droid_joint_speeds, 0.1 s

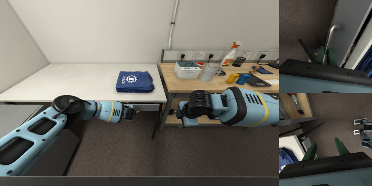R joints 99 54 -95 126 67 -81 -15, 416 -220 963, 24 -1 -97, -97 -1 -24, 60. L joints 91 7 -125 67 38 -45 10, 613 72 776, 63 1 -78, 78 0 63, 12. Torso joints 485. Base. Head 0 42. Camera 138 0 1415, 74 0 -67, 0 -100 0

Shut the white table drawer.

[-0.01, 0.00, 0.00, -0.01, 0.00, 0.00, 0.00, 0.45, -0.08, 0.02, 0.12, -0.08, -0.01, -0.01, -0.13, 1.00, 0.002, 0.000, 0.000, 0.00, 0.00, 0.00]
